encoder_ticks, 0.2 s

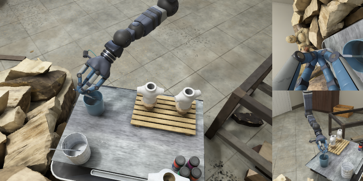R joints 54 -18 109 0 -30 -137, 244 -332 187, 52 -70 -48, 33 69 -64, 1, tips 0 -8 146, 9 -1 147, 0 9 147, -7 -1 147. Torso joints 24. Base. Camera 745 -207 815, -59 10 -80, 15 99 1
2662,1839,3293,2044,1707,486,1,0,-8,146,9,-1,147,0,9,147,-7,-1,147,24,0,0,2048

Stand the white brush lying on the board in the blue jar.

2662,1839,3225,2044,1766,486,1,0,-3,144,-2,0,142,0,-2,141,2,0,142,24,0,0,2048
